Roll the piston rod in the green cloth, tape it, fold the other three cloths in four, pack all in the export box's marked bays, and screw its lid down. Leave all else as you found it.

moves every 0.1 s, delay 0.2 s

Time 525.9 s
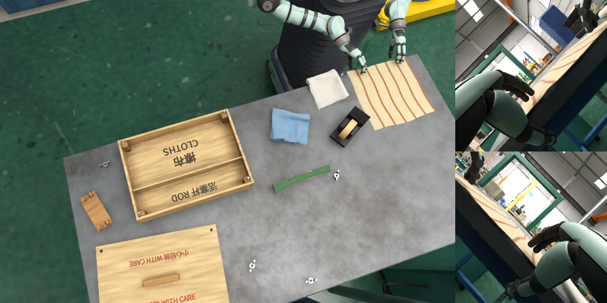C572 R636807443536574443539433437060t513503605i517576605m504575605e541771498 L677808457505574433494567574060t512497605i518424605m504425606e715774563

R501503499487500492500 L501503498484500498500
R501503498487500492500 L500503498485500499500
R502503498487500492500 L500503498485500499500
R501503499488500493500 L500502498486501499500
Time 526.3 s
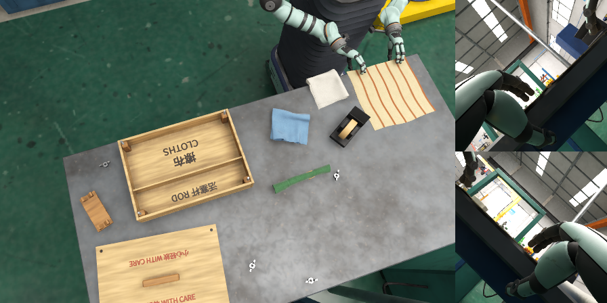C572 R637809442545554429529416454060t513503605i517576605m504575605e545773500 L677809456507554416496584554060t512497605i518424605m504425606e712776561

R501502500491500495500 L499501499490501500500
R501500500495499497500 L499500500494500500500
R500499500498500498500
hold
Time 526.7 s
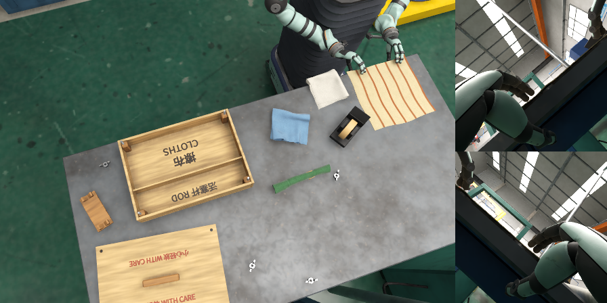C572 R637810442548543424523410464060t513503605i517576605m504575605e549774499 L677810455507543410497590543060t512497605i518424605m504425606e711776557

R500499501500500500500
hold
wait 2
R499499500 L500500500
hold
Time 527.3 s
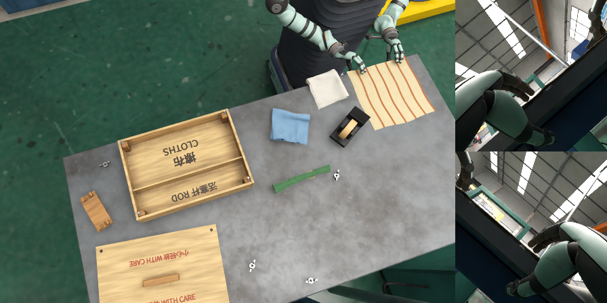C572 R637810442549542423522409464060t513503605i517576605m504575605e550775499 L677810455507543410497590542060t512497605i518424605m504425606e711776556

R500499500 L500499500
hold
hold
R500498500502500502500 L501498500502500500500
R500497499505500503500 L501496500506500500500
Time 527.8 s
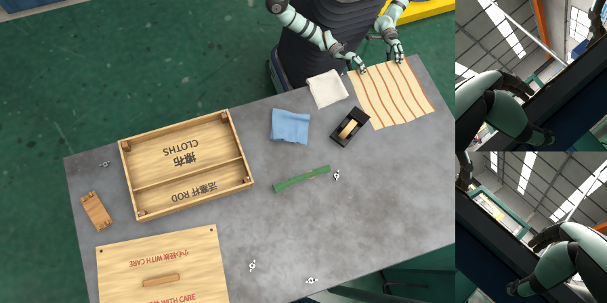C572 R637810442549542423522409464060t513503605i517576605m504575605e550775499 L677810455507543410497590542060t512497605i518424605m504425606e710777556

R500496499508500505500 L501495499510500500500
R500495499510500507500 L501495499512500501500
R500494499511500507500 L501495499513500501500
R500494498512500507500 L501495499513500501500
